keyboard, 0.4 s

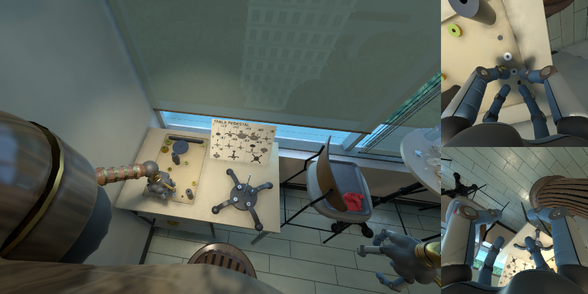R 558 768 32, 0 100 0, -95 0 31, 80, tips 0 -50 179, 50 0 179, 0 50 179, -50 0 179. L -340 1097 406, 0 100 -1, 26 -1 -97, 34, tips 0 27 179, 26 0 178, 0 -27 179, -27 0 179. Base. Camera 2052, 0 84 55, 100 0 0

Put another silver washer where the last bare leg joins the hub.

R> x1 L> a6 f16 w5
